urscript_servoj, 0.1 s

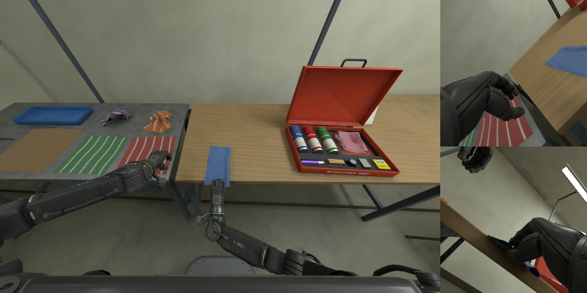R joints 9 6 -66 71 -101 -70 118, 457 25 9, 91 -1 -42, 42 -1 91, 1, tips 13 28 105, 18 43 106, 3 41 106, -10 44 102, -24 44 92. L joints 39 68 -71 122 3 -45 75, 495 229 107, 33 -6 -94, -93 17 -34, 24, tips 13 -21 105, 17 -58 105, 4 -58 105, -10 -58 102, -23 -60 92. Torso joints 769. Base. Head 0 49. Camera 130 2 636, 66 0 -75, 0 -100 0
servoj([0.1516, 0.1054, -1.1585, 1.2376, -1.7684, -1.2202, 2.0587]) # right
rq_move(253) # right
set_thumb([0.013, 0.028, 0.105]) # right
set_index([0.018, 0.043, 0.106]) # right
set_middle([0.003, 0.041, 0.106]) # right
set_ring([-0.010, 0.044, 0.102]) # right
set_little([-0.024, 0.044, 0.092]) # right
servoj([0.6881, 1.1789, -1.2356, 2.1366, 0.0483, -0.7916, 1.3146]) # left
rq_move(178) # left
set_thumb([0.013, -0.021, 0.105]) # left
set_index([0.017, -0.058, 0.105]) # left
set_middle([0.004, -0.058, 0.105]) # left
set_ring([-0.010, -0.058, 0.102]) # left
set_little([-0.023, -0.060, 0.092]) # left
set_torso([0.769])
set_base([0.000, 0.000, 0.0000])
set_head([0.0016, 0.8513])

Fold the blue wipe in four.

servoj([0.1512, 0.1037, -1.1604, 1.2293, -1.7702, -1.2230, 2.0654]) # right
rq_move(255) # right
set_thumb([0.013, 0.035, 0.104]) # right
set_index([0.017, 0.039, 0.104]) # right
set_middle([0.003, 0.039, 0.105]) # right
set_ring([-0.010, 0.039, 0.102]) # right
set_little([-0.023, 0.040, 0.092]) # right
rq_move(179) # left
set_middle([0.003, -0.058, 0.105]) # left
set_little([-0.023, -0.059, 0.091]) # left
set_head([0.0037, 0.8503])
